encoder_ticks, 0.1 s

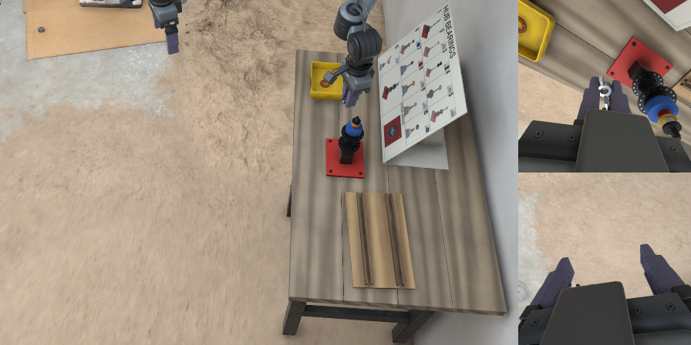R joints 41 -4 -9 47 -70 -87 -79, 578 -94 1096, 0 0 -100, 36 93 0, 94. L joints -13 -8 12 101 54 -84 86, 300 334 977, 0 0 -100, 46 89 0, 17. Torso joints 736. Base. Camera 1227 814 2153, -41 -35 -84, -70 72 5
2519,2001,1940,2588,1249,1062,1151,94,1901,1954,2180,3192,2662,1097,3021,17,736,0,0,2048

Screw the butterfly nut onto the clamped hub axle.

2520,2001,1939,2587,1250,1063,1151,94,1914,2046,2103,3207,2788,1012,3244,0,736,0,0,2048
